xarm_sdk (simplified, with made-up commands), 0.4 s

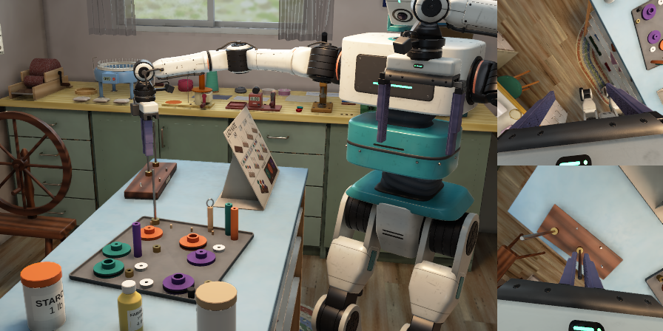R 237 -765 864, 0 0 -100, 49 87 0, 16. L 410 161 1101, 0 0 -100, 0 -100 0, 128. Base. Camera 1489 536 1419, -77 -55 -32, -59 81 1
right.set_servo_cartesian([237.1, -764.8, 864.1, 179.9, -0.2, 150.8])
right.set_gripper_position(109)
left.set_servo_cartesian([410.1, 161.4, 1101.3, 180.0, 0.0, 0.1])
left.set_gripper_position(850)
base.move(0.0, 0.0, 0.0)

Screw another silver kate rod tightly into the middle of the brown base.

right.set_servo_cartesian([237.6, -765.3, 863.2, 179.9, -0.3, 186.1])
base.move(0.0, -0.1, 0.0)
